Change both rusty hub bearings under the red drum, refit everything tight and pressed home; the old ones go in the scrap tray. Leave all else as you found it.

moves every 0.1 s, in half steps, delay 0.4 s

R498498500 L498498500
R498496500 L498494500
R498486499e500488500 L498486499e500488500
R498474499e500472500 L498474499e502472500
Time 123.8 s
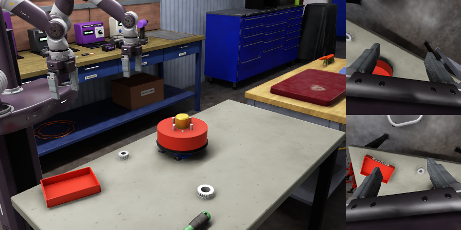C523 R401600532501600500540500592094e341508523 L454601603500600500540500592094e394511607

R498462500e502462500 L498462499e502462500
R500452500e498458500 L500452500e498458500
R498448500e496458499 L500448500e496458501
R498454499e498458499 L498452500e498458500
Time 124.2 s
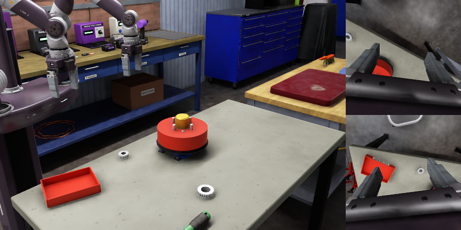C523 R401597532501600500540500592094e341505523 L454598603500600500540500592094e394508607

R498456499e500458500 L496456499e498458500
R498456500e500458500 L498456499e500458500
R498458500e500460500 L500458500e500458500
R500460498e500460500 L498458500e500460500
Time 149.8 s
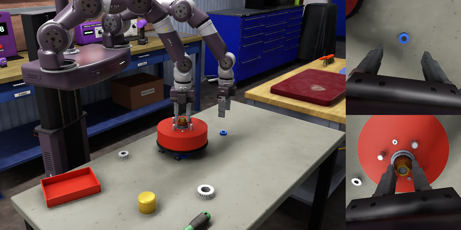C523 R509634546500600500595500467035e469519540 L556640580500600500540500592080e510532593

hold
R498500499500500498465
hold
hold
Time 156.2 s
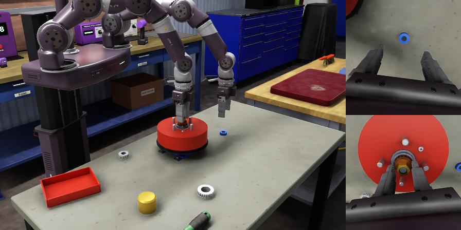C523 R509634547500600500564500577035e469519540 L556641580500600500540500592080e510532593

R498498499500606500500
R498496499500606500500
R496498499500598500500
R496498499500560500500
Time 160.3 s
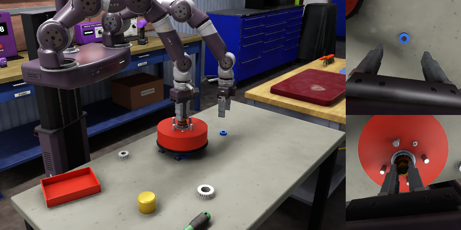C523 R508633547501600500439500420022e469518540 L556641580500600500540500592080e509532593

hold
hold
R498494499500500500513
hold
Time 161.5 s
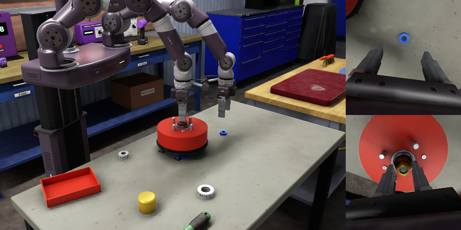C523 R509633547500600500485500401035e469518540 L556641580500600500540500592080e509532593

R496498499498606500500
R498498499498604500500
R498498500500604500500
R498498500500606500500
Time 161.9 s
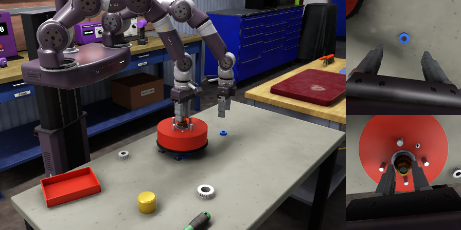C523 R509633547500600500421500439035e469518540 L556641580500600500540500592080e509532593

R498498499500606500500
R498500499500604500500
R496500499498604500500
R498498499498606500500
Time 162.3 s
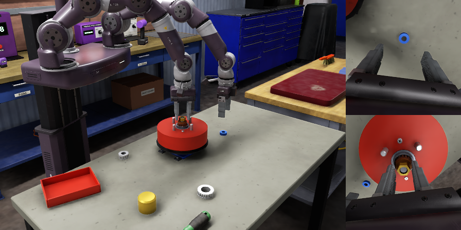C523 R509633547500600500401500515035e469518540 L556641580500600500540500592080e509532593

R498498499500606500500
R498498499500604500500
R496498499500606500500
R496498501500606500500
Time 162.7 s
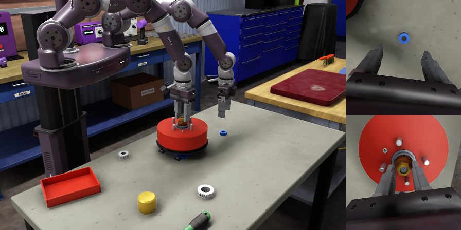C523 R508633547500600500442500582035e469518540 L556641580500600500540500592080e509532593

R498500500500604500500
R498500499500604500500
R498498499500606500500
R498498499498604500500
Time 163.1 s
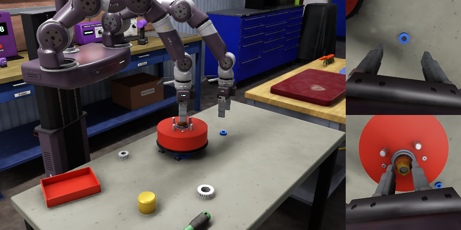C523 R508633546500600500520500598035e469518540 L556641580500600500540500592080e509532593

R498498499498604500500
R496498499500606498500
R496498499500606498500
R498498500500604500500
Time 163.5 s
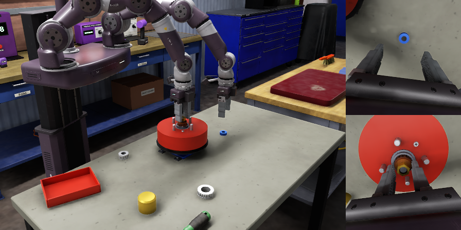C523 R509633547500600500584500554035e469519540 L556641580500600500540500592080e509532593

R498498500500596500500
R498500499500560500500
R498500499500522500500
hold
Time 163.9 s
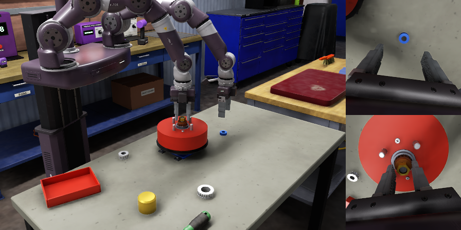C523 R508633546500600500597500477035e469518540 L556641580500600500540500592080e509532593

hold
R496498499500498500465
hold
hold
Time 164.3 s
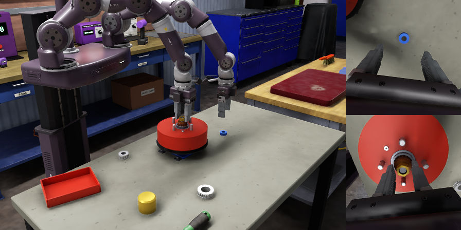C523 R509634547500600500582500443035e469519540 L556641580500600500540500592080e509532593

hold
R498498499500492498500
R498498499500456498500
R498496499500416500500
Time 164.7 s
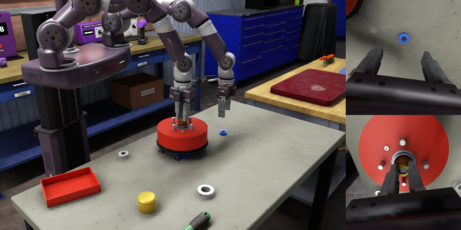C523 R508633547500600500582500443022e469519540 L556641580500600500540500592080e509532593

R498496499500398500500
R498496499502396500500
R498496499502396500500
R498496499500394500500
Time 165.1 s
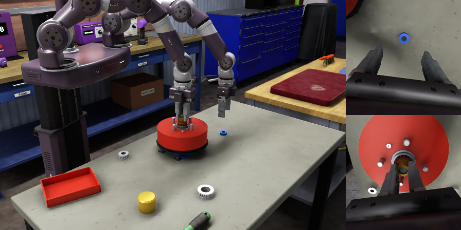C523 R508633547500600500596500473022e469519540 L556641580500600500540500592080e509532593

R498496499500394500500
R498496499502394500500
R498496499502394500500
R498496499502396500500
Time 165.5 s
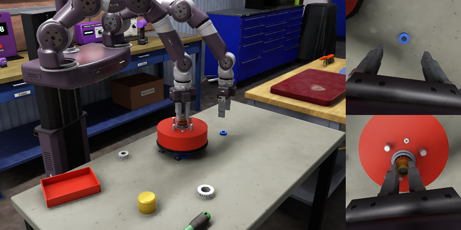C523 R508633547500600500586500551022e469519540 L556641580500600500540500592080e509532593

R498496499500396500500
R498494499500396500500
R498494499502396500500
R498494499502394500500
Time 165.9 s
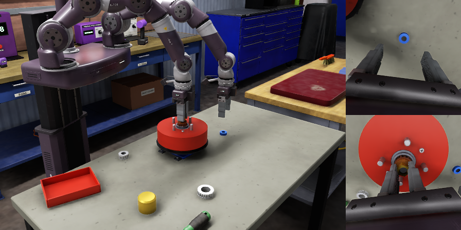C523 R508633547500600500523500597022e468518540 L556641580500600500540500592080e509532593

R498494499502394500500
R498494499500394500500
R498494499500394500500
R498494499502394500500
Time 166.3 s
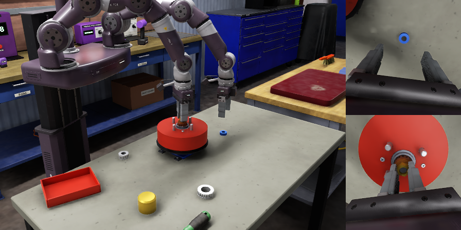C523 R508633547500600500446500584022e468518540 L556641580500600500540500592080e509532593

R498494499502394500500
R498494499500396500500
R498494499500396500500
R498492499502394500500
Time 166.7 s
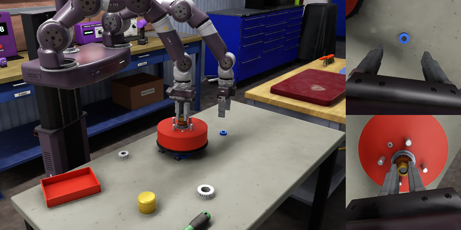C523 R508633547500600500402500519022e468518540 L556641580500600500540500592080e509532593

R498492499502394500500
R498492499500396500500
R498492499500394500500
R498492499502402500500
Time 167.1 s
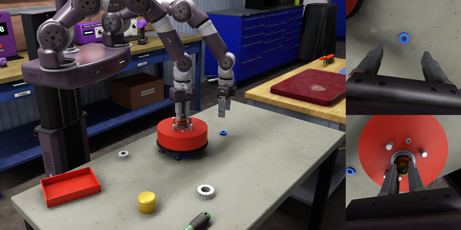C523 R508633547500600500418500442022e468518540 L556641580500600500540500592080e509532593

R498492499500440500500
R498492499500480500500
hold
R498492499500500500500
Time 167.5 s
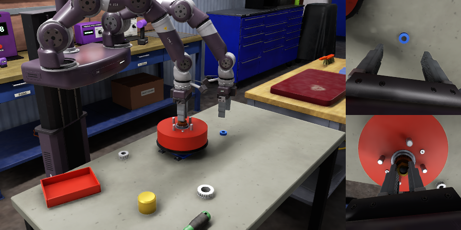C523 R508633547500600500483500401022e468518540 L556641580500600500540500592080e509532593

hold
R498492499500500500513
hold
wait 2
R496500499500508500500
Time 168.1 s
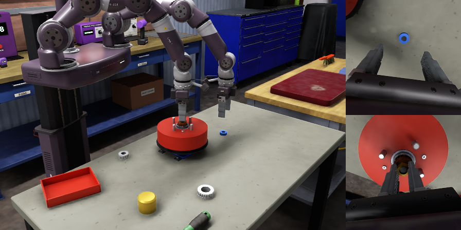C523 R508633547500600500492500400022e468518540 L556641580500600500540500592080e509532593

R498500499500544500500
R498500499500584500500
R496500499500602500500
R496498499500606500500
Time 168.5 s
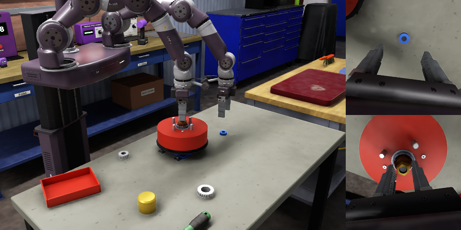C523 R509632547500600500491500400035e468518540 L556641580500600500540500592080e509532593

R498498499500606500500
R498498500498604500500
R498498500498604500500
R498498499500606500500
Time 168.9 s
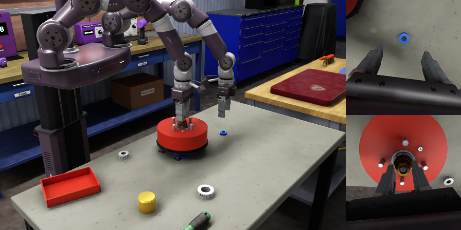C523 R508633546500600500434500424035e468518540 L556641580500600500540500592080e509532593

R498500499500606500500
R496500499500606500500
R496498499500604500500
R498498499500604500500
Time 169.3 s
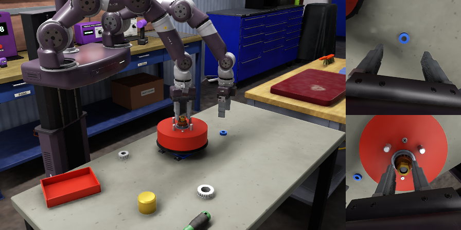C523 R509633547500600500400500495035e468518540 L556641580500600500540500592080e509532593

R498498500498606500500
R498498500498606500500
R498498499500604500500
R498498499500604500500
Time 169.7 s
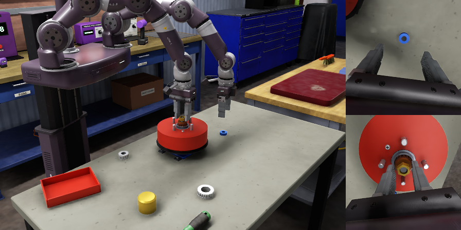C523 R508633546500600500427500568035e468518540 L556641580500600500540500592080e509532593

R498498499500606500500
R498500499500606498500
R496500499500604498500
R496498501500604500500
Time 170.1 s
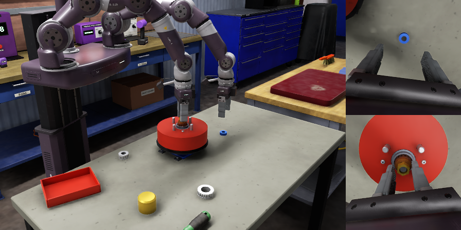C523 R509633547500600500499500600035e468518540 L556641580500600500540500592080e509532593

R498498500500606500500
R498498499500606500500
R498498499500606500500
R498498499500606500500
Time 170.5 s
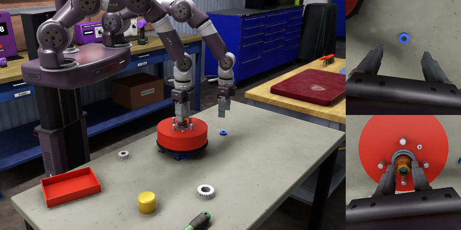C523 R508633547501600500571500570035e468518540 L556641580500600500540500592080e509532593

R498498499500604500500
R496498499500598500500
R496498499498560500500
R498498500498520500500
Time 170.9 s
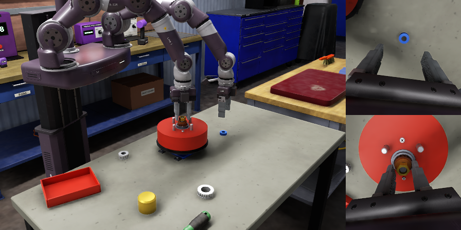C523 R509633547500600500600500497035e468518540 L556641580500600500540500592080e509532593

hold
hold
R498498499501500498465
hold
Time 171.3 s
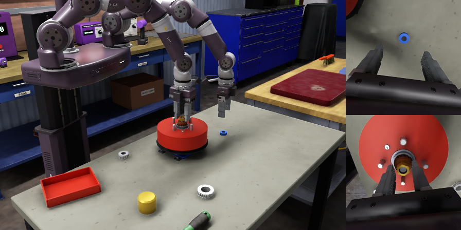C523 R508633546500600500582500443035e468519540 L556641580500600500540500592080e509532593

R496498499500500500500
hold
R498498499500492500500
R498498499500454500500
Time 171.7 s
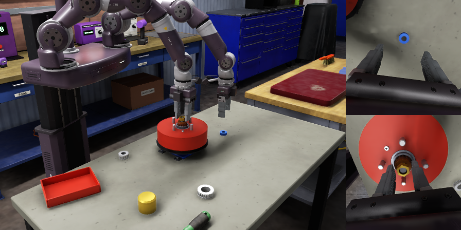C523 R508633547500600500582500443023e468518540 L556641580500600500540500592080e509532593

R497498497500416500500
R497498497500398500500
R497498497500396500500
R497498497500394500500
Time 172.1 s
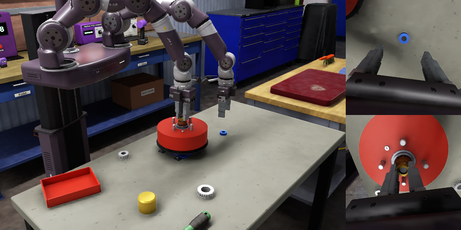C523 R508633547500600500586500449022e468518540 L556641580500600500540500592080e509532593

R498498499502394500500
R500498498502394500500
R498498499500396500500
R498496499500396500500
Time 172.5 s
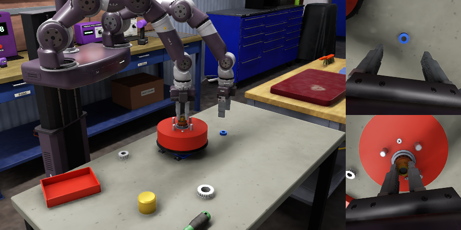C523 R508633547500600500597500523022e468518540 L556641580500600500540500592080e509532593

R498496499500394500500
R498498499500396500500
R498498499500396500500
R498498499502394500500
